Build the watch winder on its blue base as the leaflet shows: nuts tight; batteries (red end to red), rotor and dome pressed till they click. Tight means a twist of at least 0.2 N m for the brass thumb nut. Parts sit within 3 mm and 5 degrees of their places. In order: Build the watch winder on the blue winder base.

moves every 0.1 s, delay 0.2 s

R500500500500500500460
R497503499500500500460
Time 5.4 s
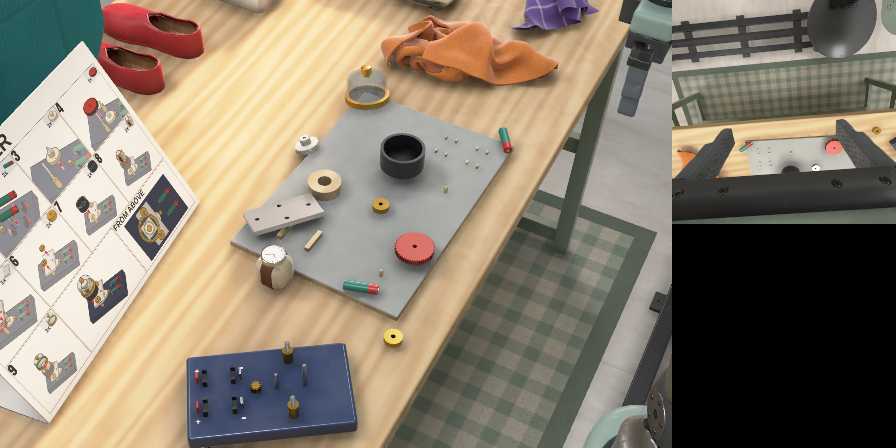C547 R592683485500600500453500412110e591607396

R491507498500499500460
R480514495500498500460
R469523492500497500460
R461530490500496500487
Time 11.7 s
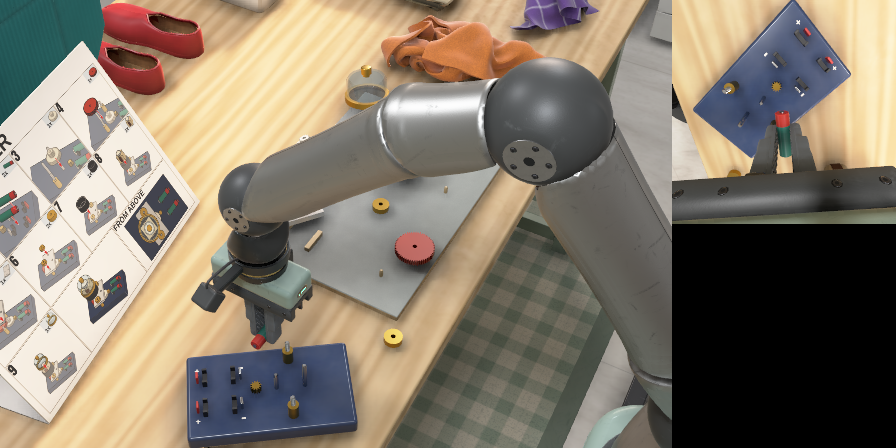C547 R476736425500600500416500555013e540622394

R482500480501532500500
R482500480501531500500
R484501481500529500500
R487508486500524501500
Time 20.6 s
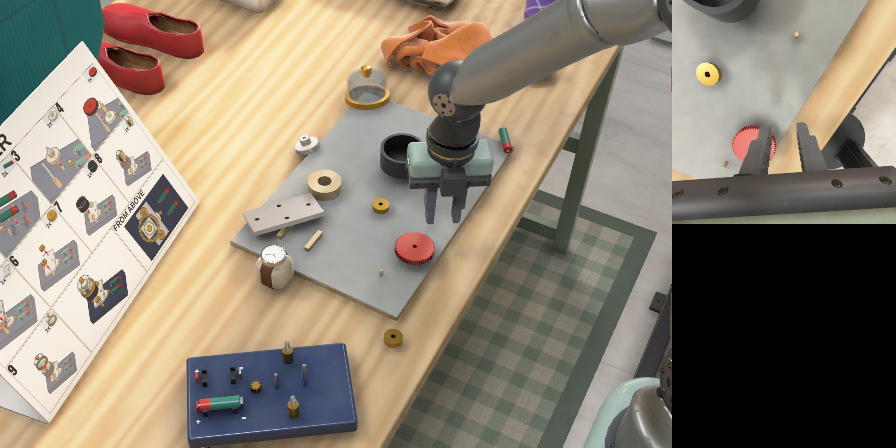C547 R537746490500600500600500508027e588625446

B500437500
B500437500
B500438500
B500443500
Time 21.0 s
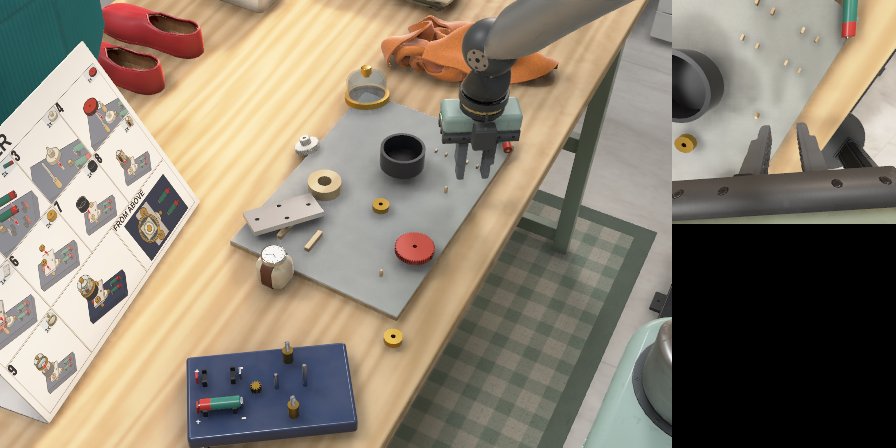C547 R550746514500600500600500508027e600625470

B500450500
B500458501
B500467501
B500479500
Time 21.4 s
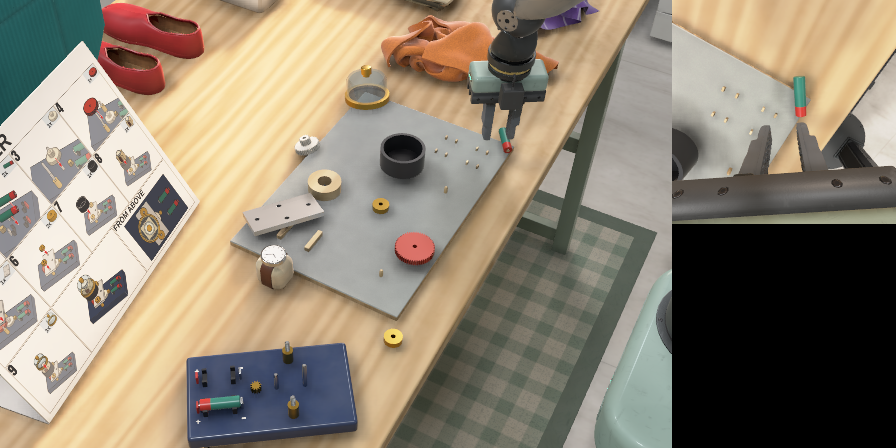C547 R561746535500600500600500508027e612625492

B500491500
hold
hold
hold
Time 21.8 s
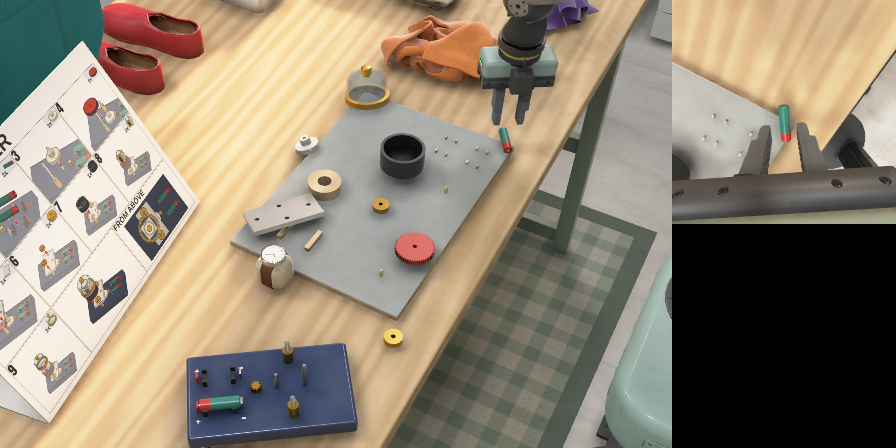C547 R565746542500600500600500508027e617625501

hold
R501505499
R501510497
R501516497499501500500
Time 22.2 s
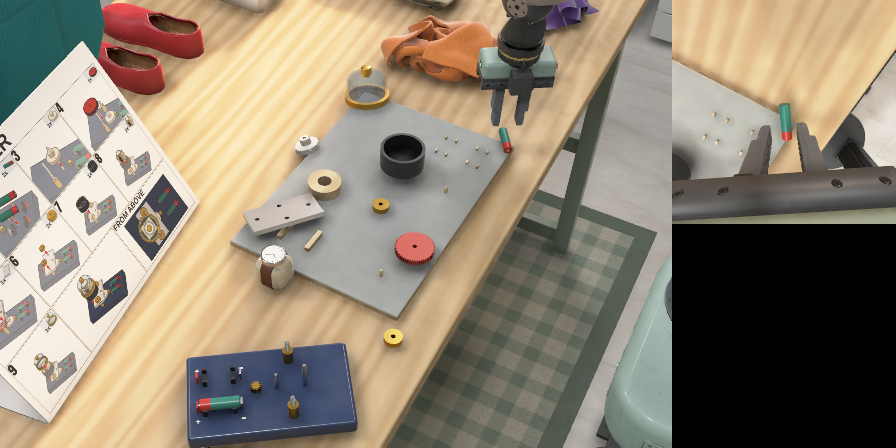C547 R565746542500600500600500509027e617625501

R501520498
R501518499
R500512500
R500505500
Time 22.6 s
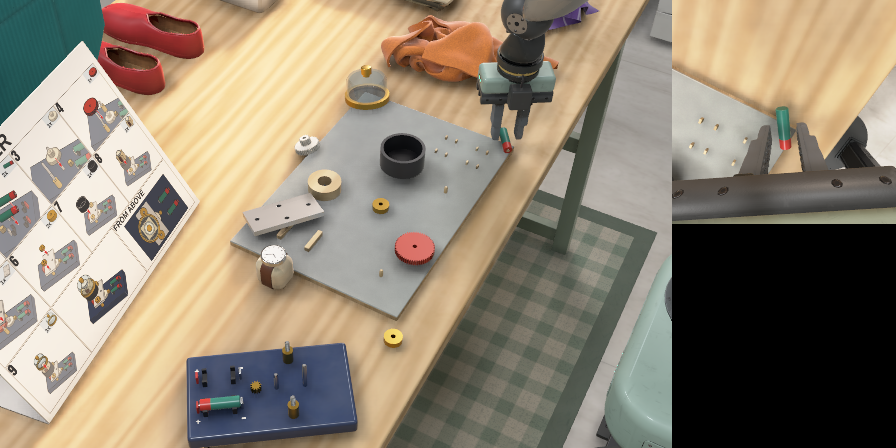C547 R565754541500600499600500508027e615628504

hold
hold
R500500500500500500473
hold
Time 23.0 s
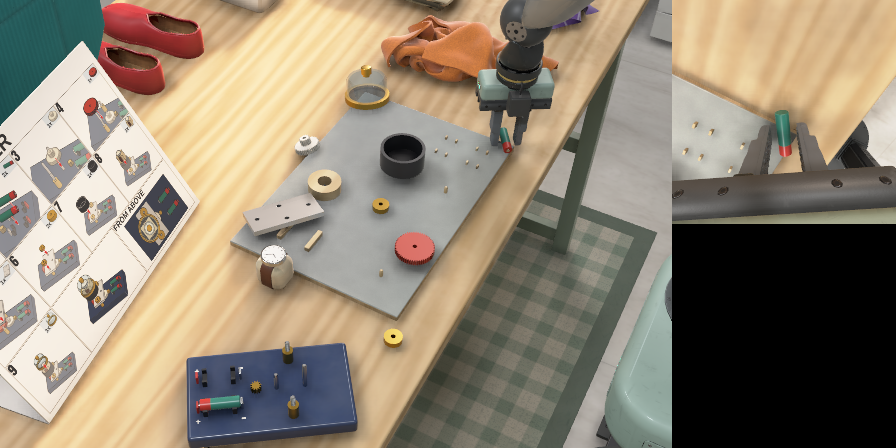C547 R565756541500600499600500508027e614630506

hold
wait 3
R500493500
R499485499
R493474492500503500500
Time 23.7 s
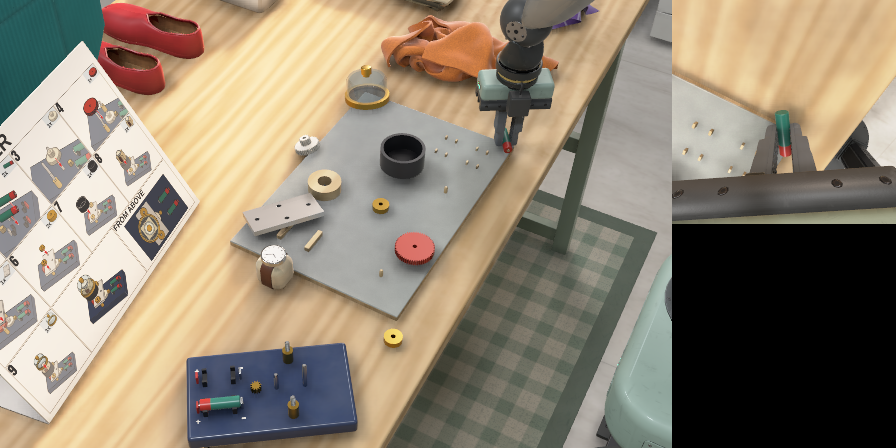C547 R565756541500600499600500508013e614630506

R486467484500506500500
R474474471500510499500
R465487461500514499500
R460495457500516500500
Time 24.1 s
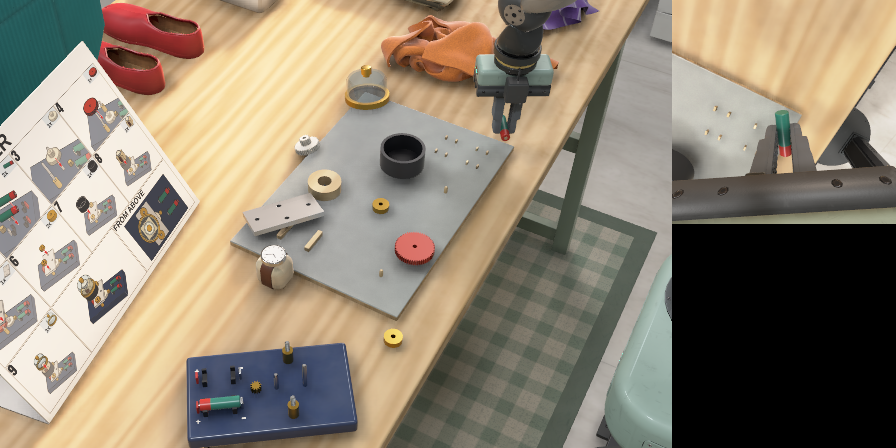C547 R562745537500600500600500503013e615624499

R461496456500516500500
R461497456499516500500
R460498456499516500500
R460497456500516500500
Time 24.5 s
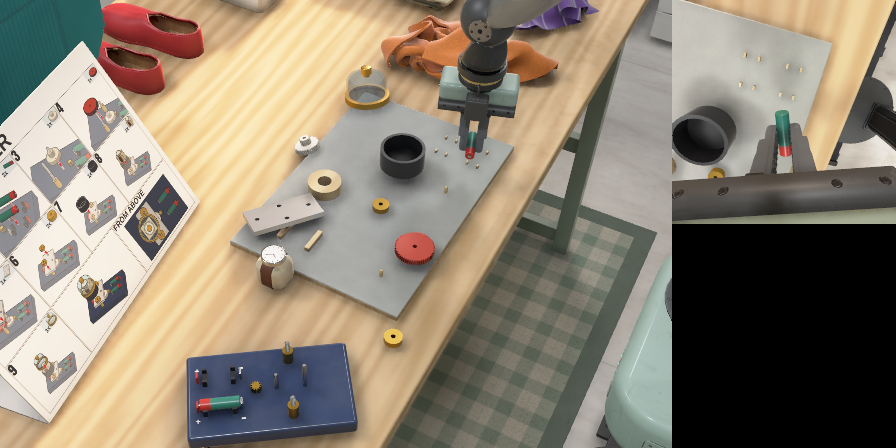C547 R546741519500600500598500480013e604620489

R460497456500516500500
R460498456500516501500
R460498456500517501500
R460497456500517500500
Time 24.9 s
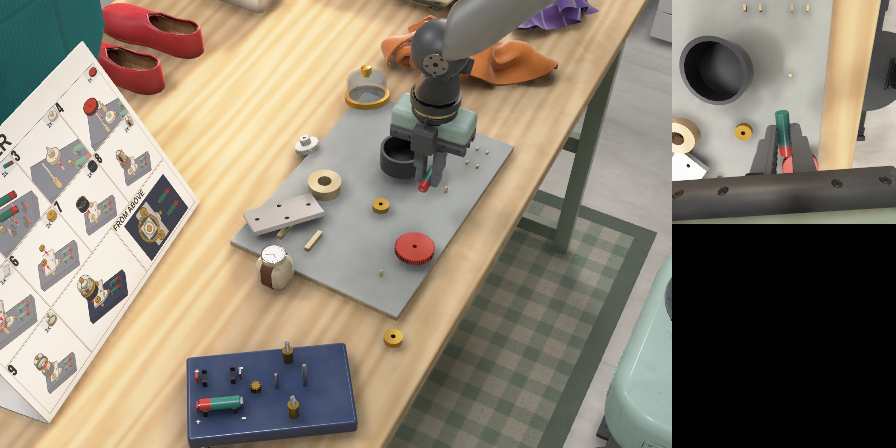C547 R529740498501600500590499457013e593620482

R460497456500516500500
R460498456500516500500
R461498456500516500500
R460497456500516501500
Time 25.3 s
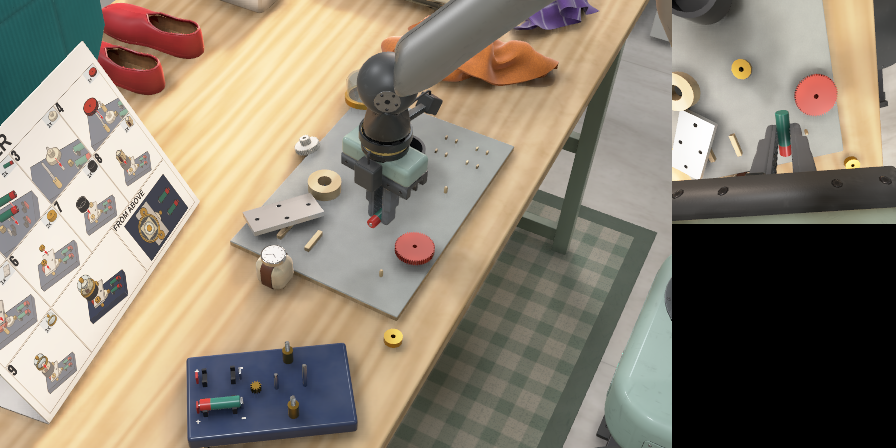C547 R511739479500600500576500435013e581623474

R460497456500516501500
R460498456500516500500
R460498456500516500500
R460497456500516500500
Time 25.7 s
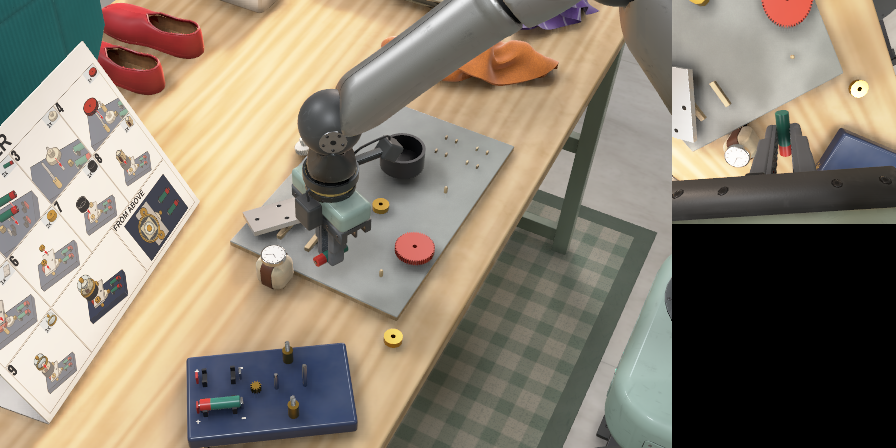C547 R494738458500600500558500418013e568628465

R461497456500516501500
R460498456500516501500
R461500457500515500500
R467510464500513500500
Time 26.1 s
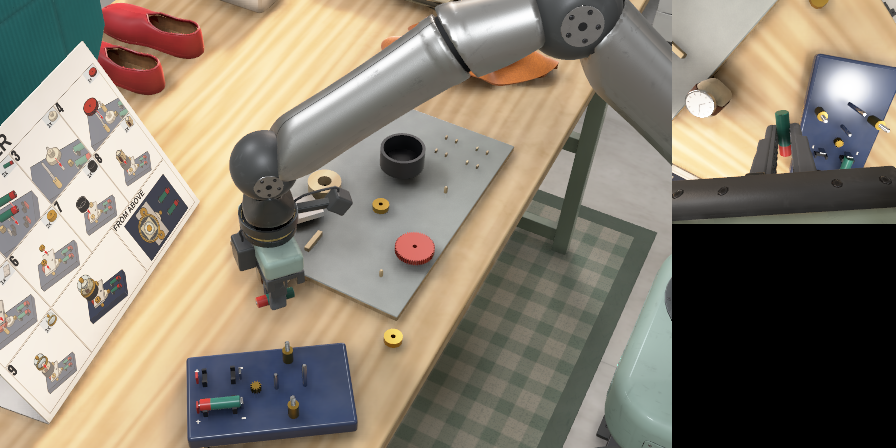C547 R476737438500600500536500407013e556637453

R475520473500510501500
R487521485500505501500
R496517495500502501500
R499509500
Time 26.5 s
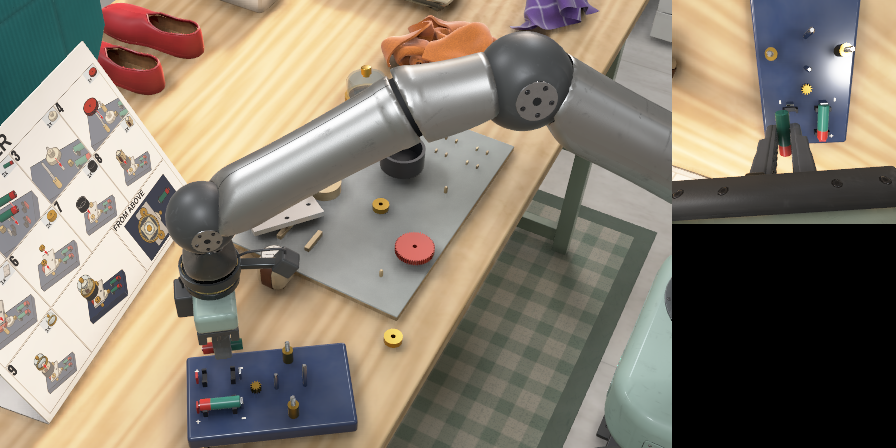C547 R462741422500600500516500401013e545651442

hold
hold
hold
R501503501
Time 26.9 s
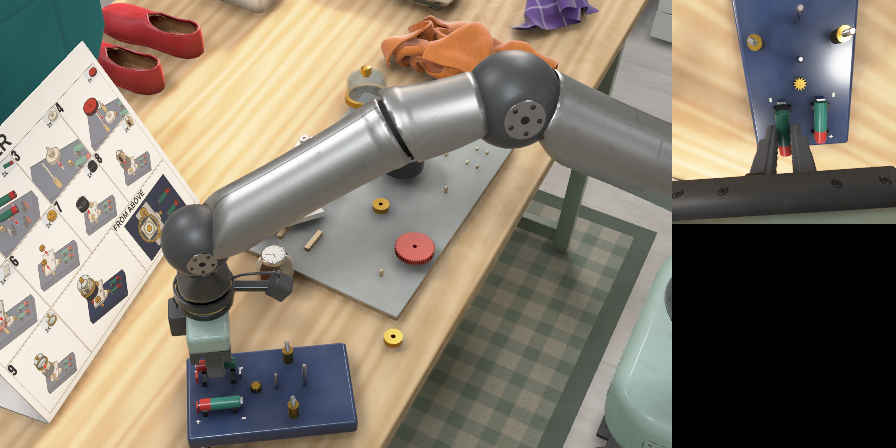C547 R461745421500600500514500401013e543654441

R501506501
R501508500
R500509500
R500509500
R500508500
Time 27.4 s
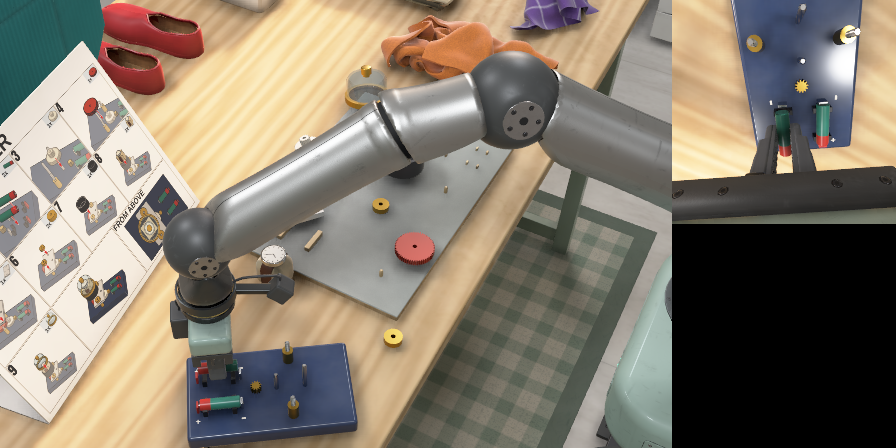C547 R461748421500600500515500401013e543654441

R500508500
R500510500
hold
hold
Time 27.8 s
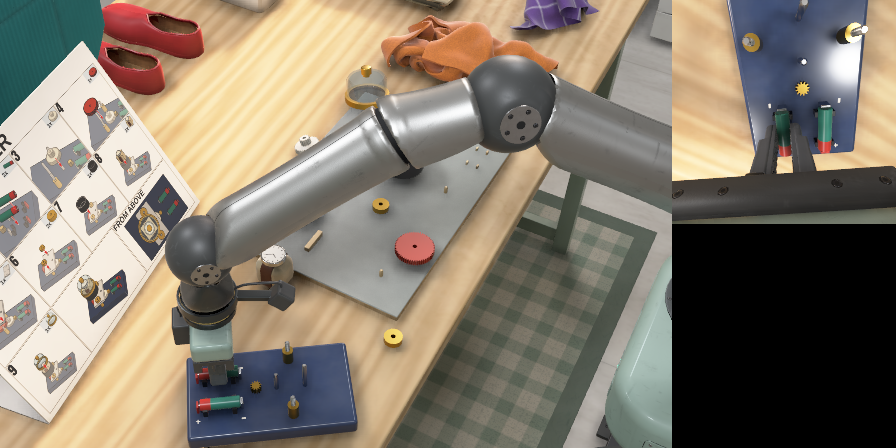C547 R461750421499600500515500401013e542656441

R500502500
R500500500
R500499500
hold
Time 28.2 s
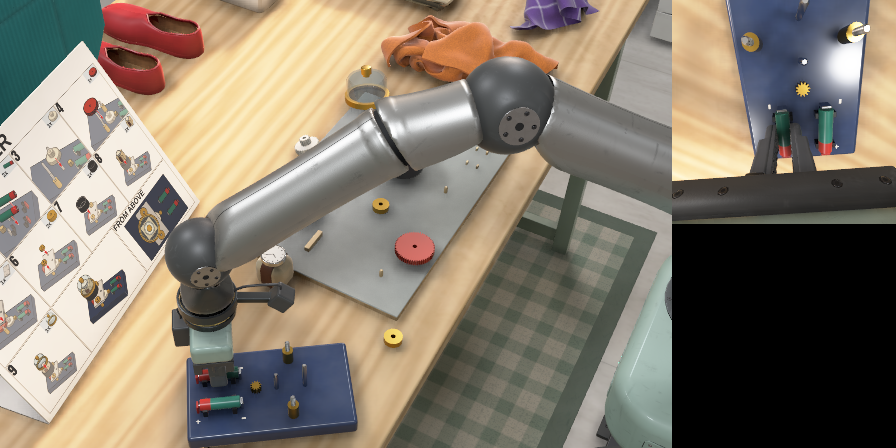C547 R461751421500600500515500401013e542656441

hold
R500499500500500500510
R500499500500500500509
hold
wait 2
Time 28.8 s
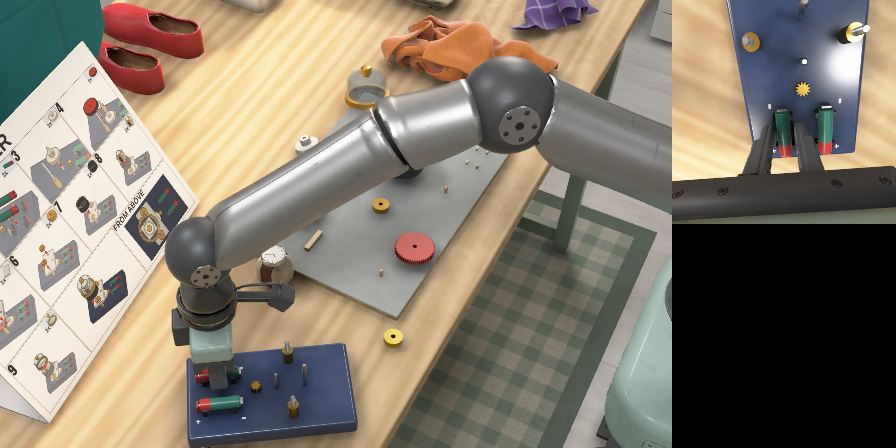C547 R461750421500600500515500401022e542656441

hold
R500493500
R500485501
R502473508
R504466518499501500500
R507475535498502500500e512482525
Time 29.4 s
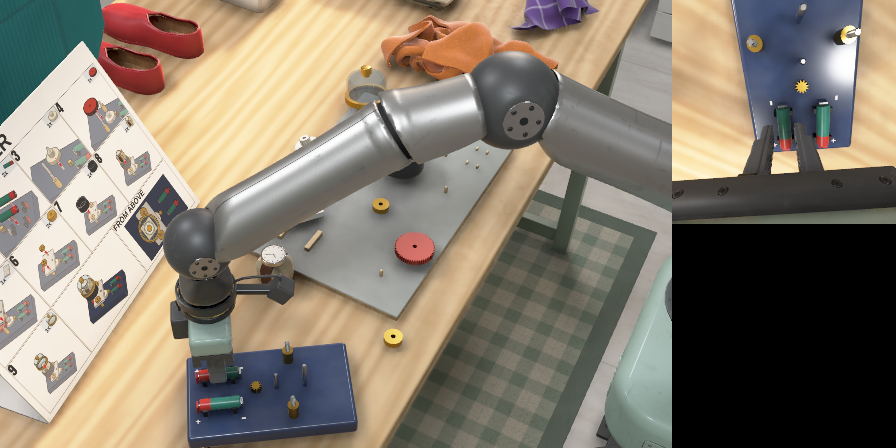C547 R462746421500600500515500401022e543654441

R510490550498502500506
R511500557497502500500
R512502556497502500500
R511504557498502500500
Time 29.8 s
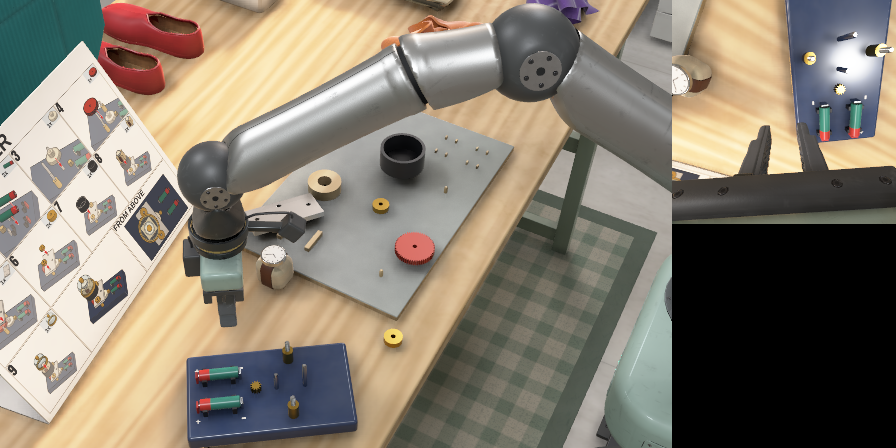C547 R465737439499600497512498401028e548646451

R511503557498502501500
R512503557498502501500
R512503557498502500500
R511504557497502500500
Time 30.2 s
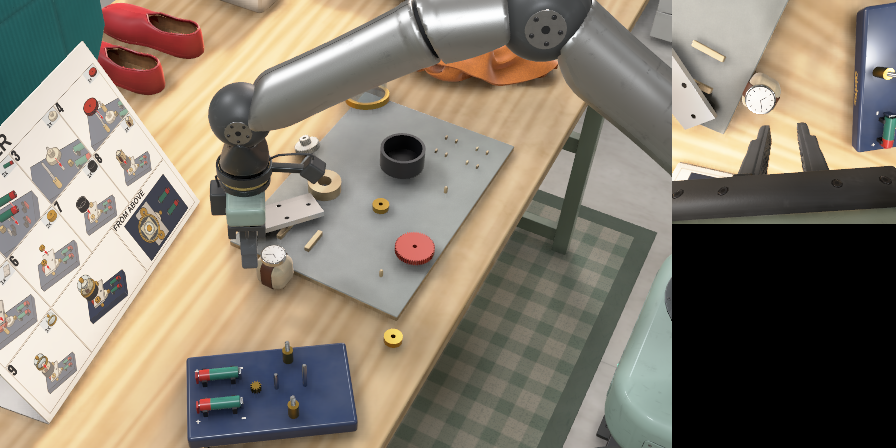C547 R469738464498600494509494401028e553644465

R511504557497502500500
R512503558498502500500
R511503556498502501500
R511504557498503501500
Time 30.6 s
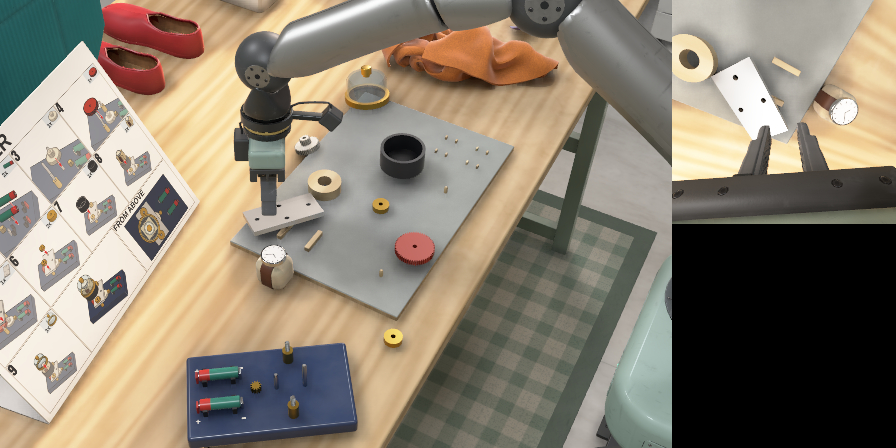C547 R474740490498599490506490401028e556646478

R511504557498503500500
R512504557497502500500
R512504556497502500500
R511504552498502500500
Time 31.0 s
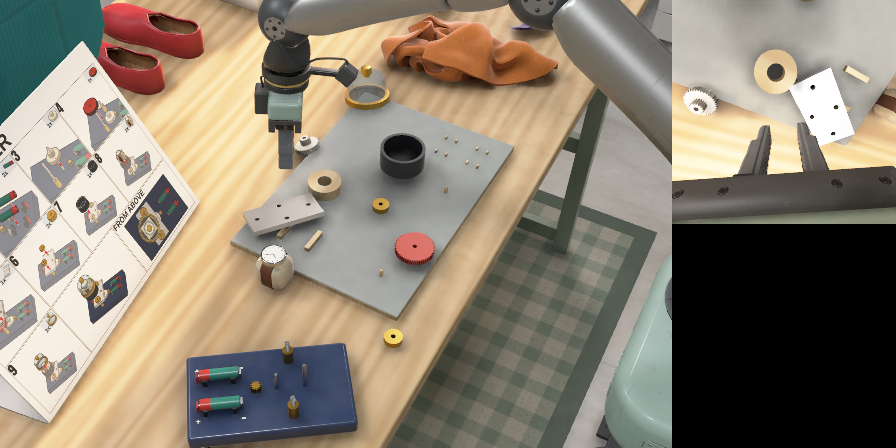C547 R478742515497599486502486401028e559652490

R508504544499501501500
R505507529499501501500
R503510514
R501508504
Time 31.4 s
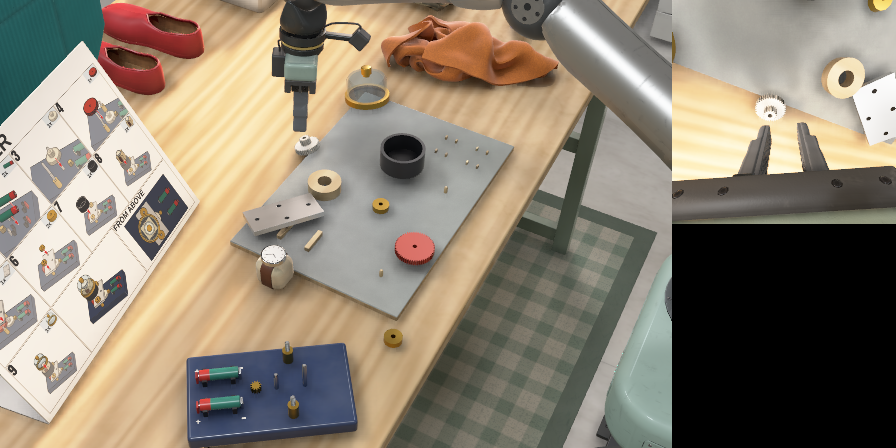C547 R482743537496598483500483402028e560663501

hold
R500500500
hold
R500500500
R500504499
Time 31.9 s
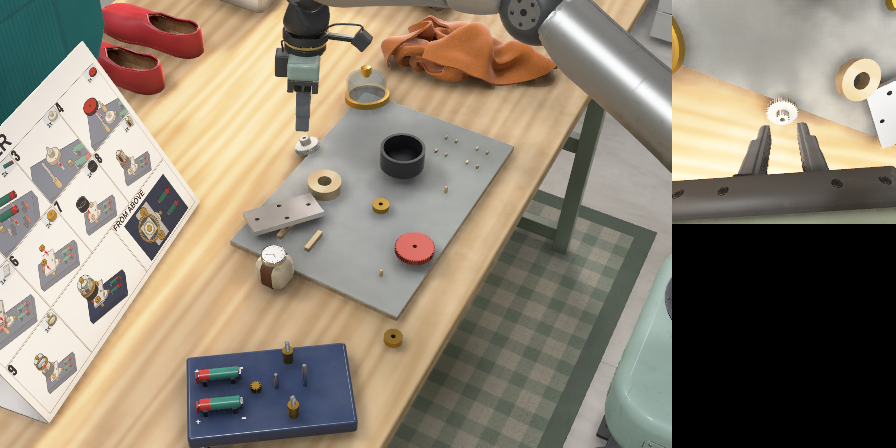C547 R483746539496598482500482402028e560666503

R500509499
R500514498
R500517498500501500500
R500515498
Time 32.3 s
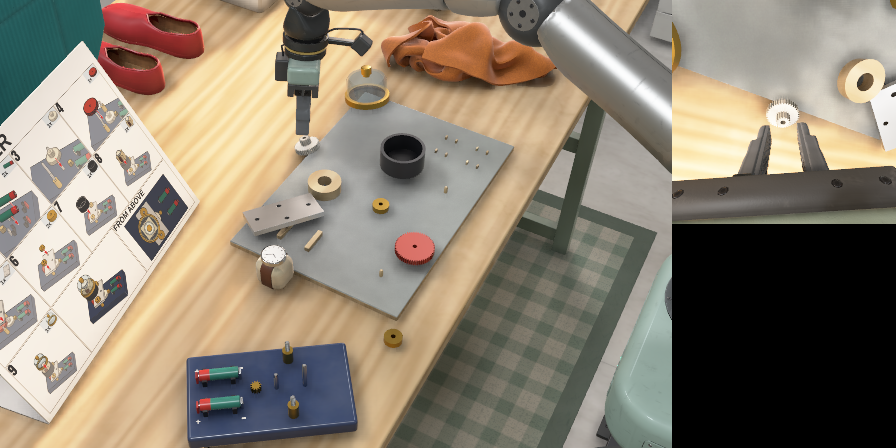C547 R483748538496598482500482402028e560666503

R500510498
R500504499
hold
R500500500500500500472
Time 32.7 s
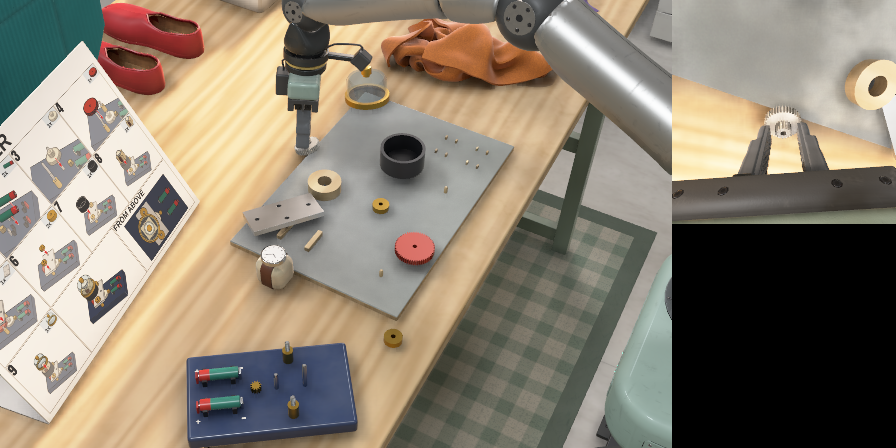C547 R483754537496598482499482402028e559668504

R500500500
hold
hold
hold
hold
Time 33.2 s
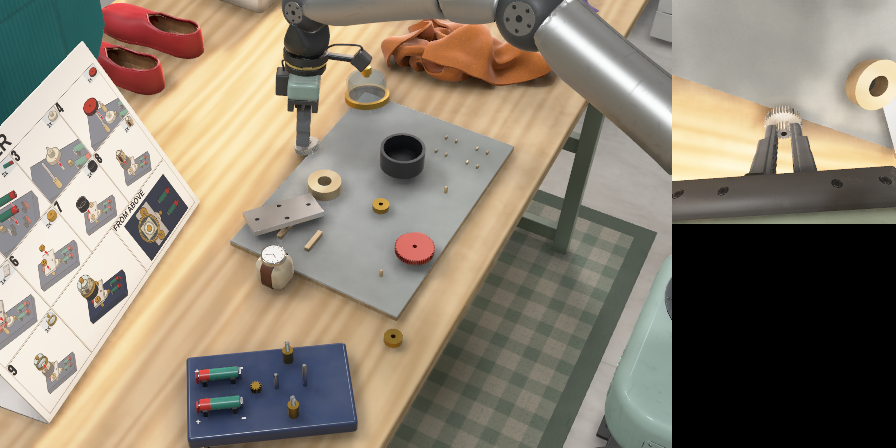C547 R483754537496598482499482402013e559669504

R500493500
R500483499
R500470492501500500500
R499463481501500501500
R498470464502500502500
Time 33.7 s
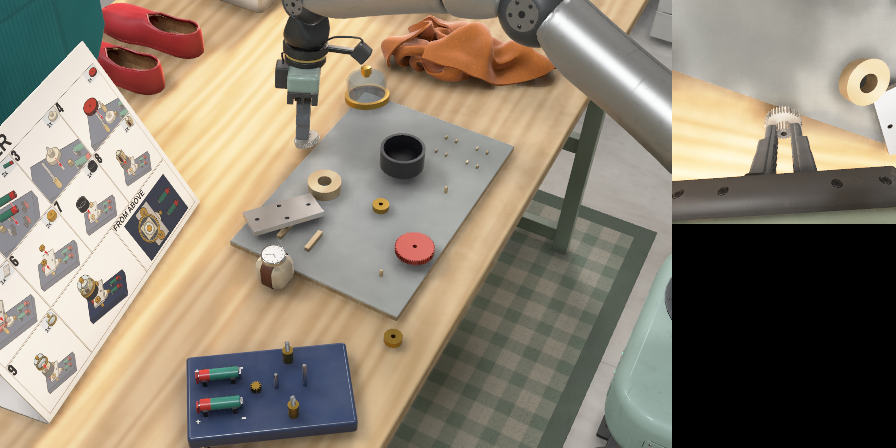C547 R483749537495598483499483402013e560667503

R497483449502500503500
R496491441502501504500e512461476
R497493440502501504500
R498494440502501504500
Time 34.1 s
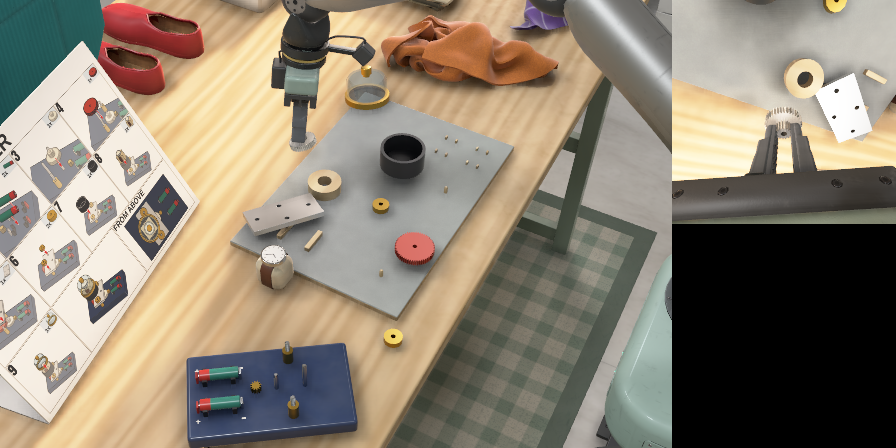C547 R482738519491599486499486401013e564650495

R497495439502501504500
R497495440503500504500
R497495440503500504500
R497495440502501504500
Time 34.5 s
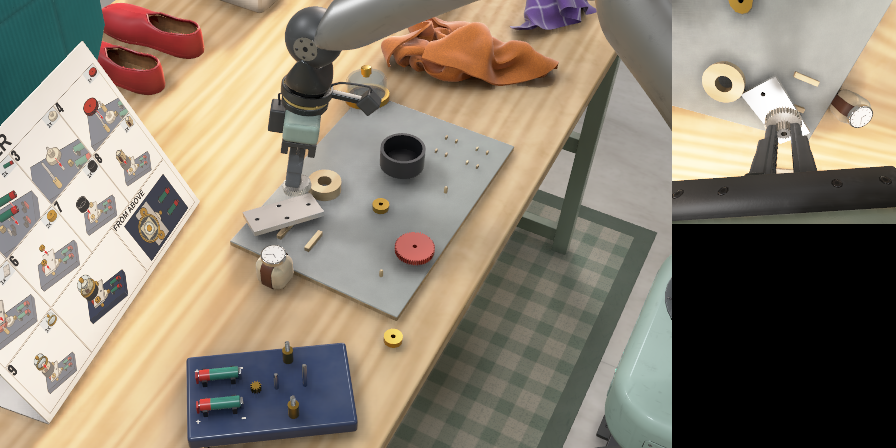C547 R481736492485598490498489401013e568636483

R497495440502501504500
R497495440503500505500
R497495440503500505500
R497495441502501504500
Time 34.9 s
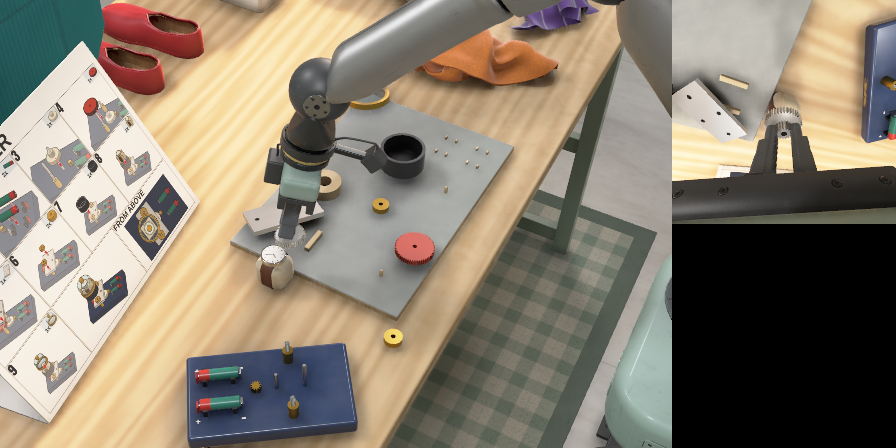C547 R480734465478597494498493400013e569628468

R496495441502501504500
R496494440503500504500
R497497442503500504500
R498508450502501504500
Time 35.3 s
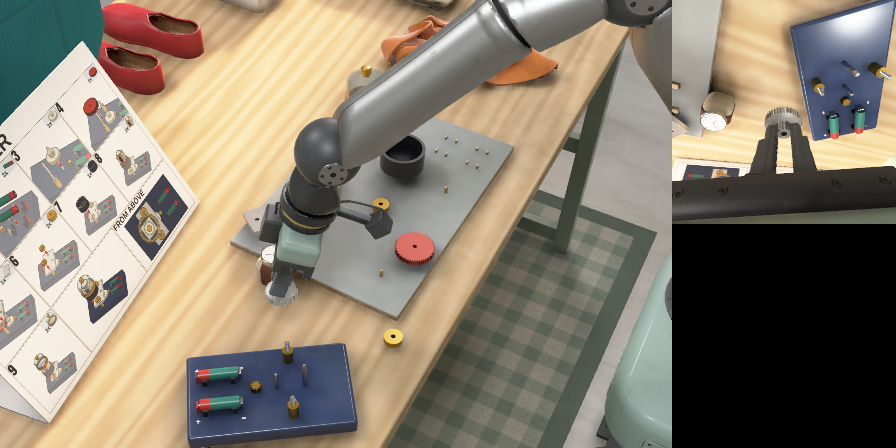C547 R479731439471596498498497400013e570624452

R499518462501501503500
R499521478501500502500
R499517492
R500509499
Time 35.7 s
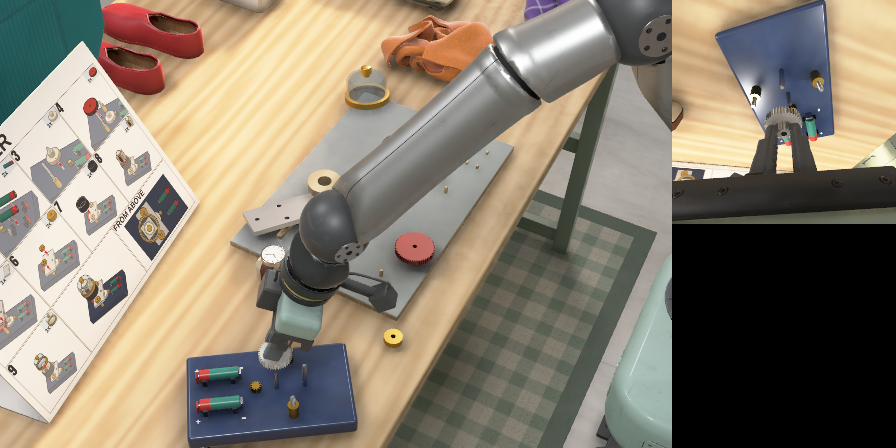C547 R479736419467594501497500400013e568625438

hold
hold
hold
R499500500500501500500
R499502500500503500500
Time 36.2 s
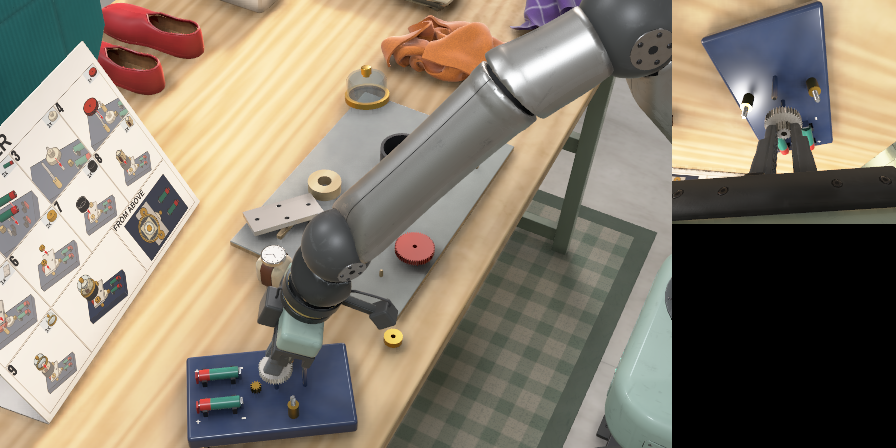C547 R479739418466594501497500400013e566627436

R500503500500505500500
R500504500500504500500
R500505500500502500500
R500505500
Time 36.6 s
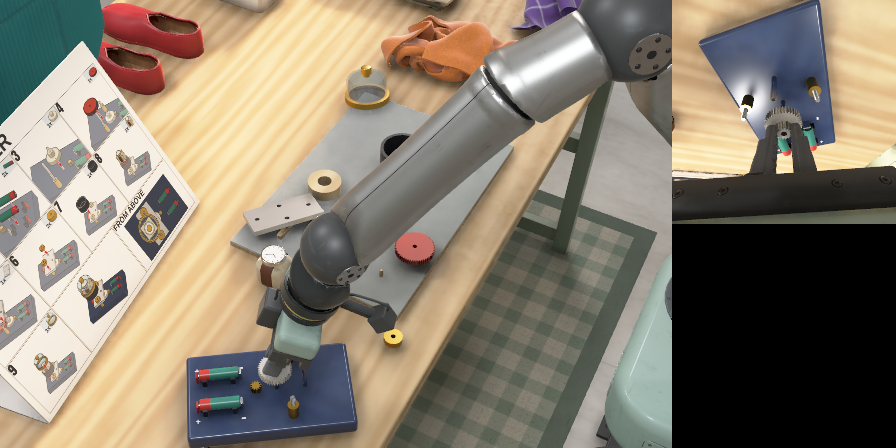C547 R479740418466594503493500400013e566627434

R500505500
R500505500
R500505500
R500505500
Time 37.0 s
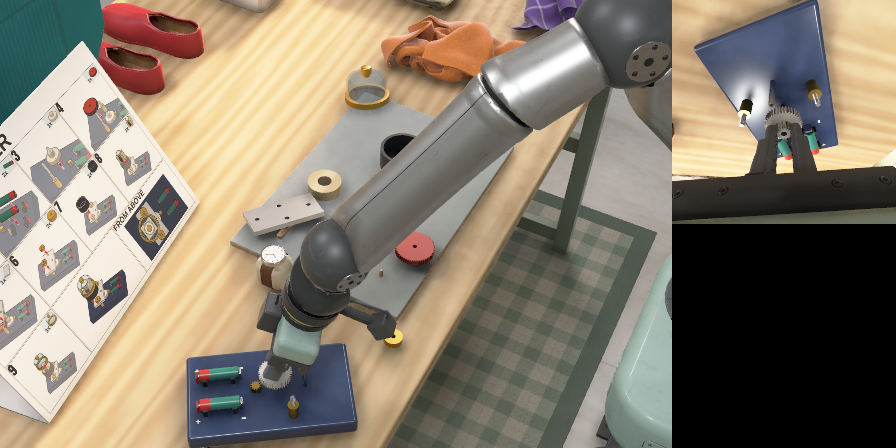C547 R479742418466594503491500400013e565628433

R500506500
R500505500
R500505500
R500505500
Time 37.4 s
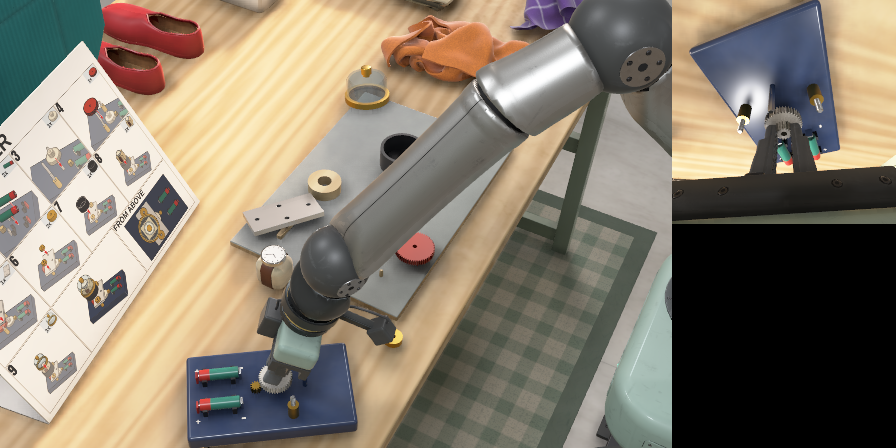C547 R479745418466594503491500400013e564629433

R500505500
R500505500
R500505500
R500505500
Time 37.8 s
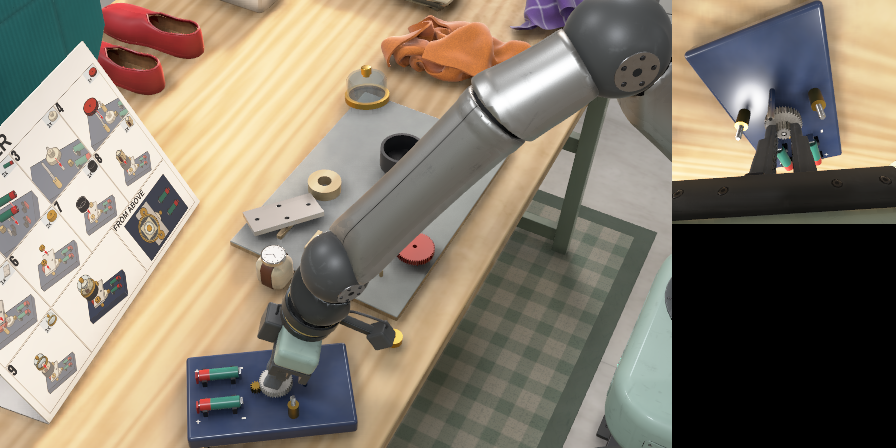C547 R479747418466594503491500400013e563630432

R500504500
hold
hold
R500501500500500500510
